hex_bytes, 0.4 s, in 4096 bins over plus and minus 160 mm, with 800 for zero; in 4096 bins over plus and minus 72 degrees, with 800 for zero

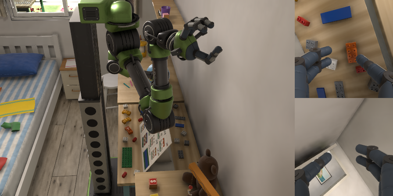R 162 268 597, 38 -53 -76, -51 -80 30, 44, tips 0 -31 146, 12 29 146, -12 29 146. L 105 1190 1549, -24 97 -7, 38 16 91, 44, tips 0 31 146, 12 -30 147, -12 -30 147. Base. Camera 1305, 1 61 80, 100 -2 0

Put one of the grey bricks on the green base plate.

800800800800800800A6F80080080080080080080080080047BB3A86176874885BA74800800800800800800800800800800800800
